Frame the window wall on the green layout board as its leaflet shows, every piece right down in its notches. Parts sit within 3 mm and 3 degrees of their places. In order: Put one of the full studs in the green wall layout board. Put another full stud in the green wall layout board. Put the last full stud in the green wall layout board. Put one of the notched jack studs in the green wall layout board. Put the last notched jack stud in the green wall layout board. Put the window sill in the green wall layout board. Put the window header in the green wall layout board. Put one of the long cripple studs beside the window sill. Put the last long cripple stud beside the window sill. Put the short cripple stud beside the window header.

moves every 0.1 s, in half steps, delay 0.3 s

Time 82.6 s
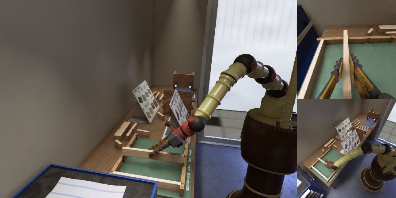C517 R510648494428568515521500598018e628535531

R504504502
R503504503500500500500
R504504506499500497500
R502506510
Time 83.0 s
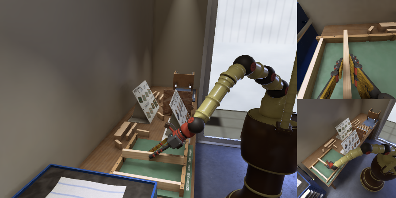C517 R510650494429569514522502598018e628536531

R499504508
R496504505
R496508505502500501500
R498512504501500503500
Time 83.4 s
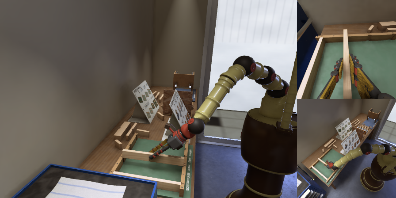C517 R510651494429569514521502598018e627537531

R499516502500500504500
R501520498501502503500
R501522498
R501522498
